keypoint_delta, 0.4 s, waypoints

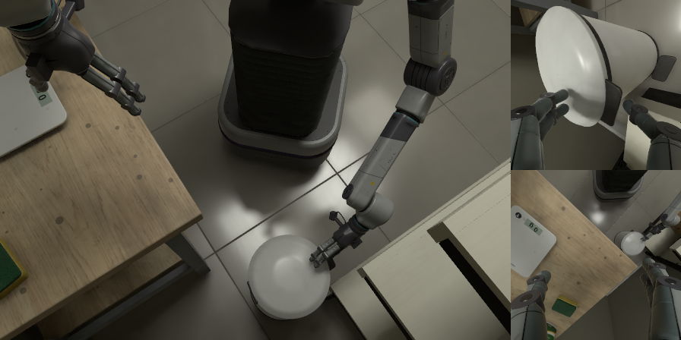R -249 536 325, 0 100 0, 98 0 -20, 126, tips 0 -75 146, 12 74 147, -12 74 147. L 208 1283 199, -52 72 -46, 66 68 31, 78, tips 0 48 146, 12 -47 147, -12 -47 147. Camera 1654, 0 94 35, 100 0 0

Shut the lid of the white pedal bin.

R501500500 L569457531502504504496499499t500500500i500500500m500500500
